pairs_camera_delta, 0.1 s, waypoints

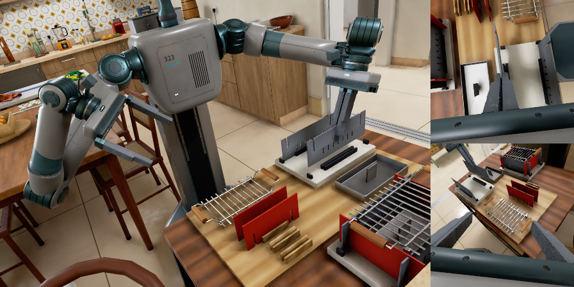R -148 -8 751, 89 43 17, -27 78 -57, 128. L 341 -35 813, -14 95 29, -51 -32 80, 3. Camera 1332, -20 -86 -48

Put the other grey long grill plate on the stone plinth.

R: position x=+0 y=+0 z=+0 rotation rx=-0.1 ry=+0.0 rz=+0.0 | L: position x=+16 y=+9 z=+25 rotation rx=+0.4 ry=+0.1 rz=-0.6 grip=-3
